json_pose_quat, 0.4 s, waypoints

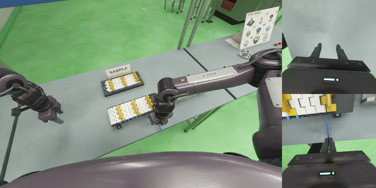R 340 -120 57, 0 -1 -100, 29 -96 1, 3. L 394 397 112, 0 0 -100, 95 32 0, 50. Base. Camera 126 -5 665, 56 -5 -83, -8 -100 0
{"right": {"position": [0.340, -0.120, 0.057], "rotation": [0.003, 0.989, 0.145, 0.001], "gripper": 0.003}, "left": {"position": [0.394, 0.397, 0.112], "rotation": [0.001, -0.582, -0.813, -0.002], "gripper": 0.050}, "base": [0.000, 0.000, 0.000]}

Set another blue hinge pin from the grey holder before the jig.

{"right": {"position": [0.331, -0.069, 0.057], "rotation": [0.001, 0.988, 0.151, 0.001], "gripper": 0.000}, "left": {"position": [0.393, 0.397, 0.112]}}
